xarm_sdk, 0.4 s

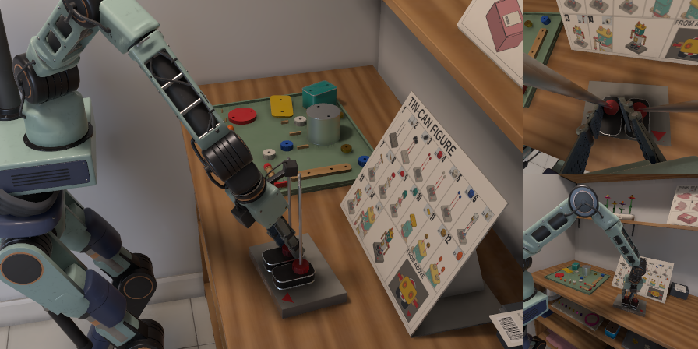R 461 -361 71, 40 21 -89, 47 -88 0, 38. Base. Camera 222 -1551 1012, 14 83 -54, 98 -18 -4
arm.set_servo_cartesian([460.6, -361.0, 71.3, 179.8, -26.9, 28.3])
arm.set_gripper_position(231)
base.move(0.0, 0.0, 0.0)

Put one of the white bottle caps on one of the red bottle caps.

arm.set_servo_cartesian([458.7, -362.0, 75.6, 179.8, -26.9, 28.3])
arm.set_gripper_position(256)
base.move(-0.1, 0.0, 0.0)
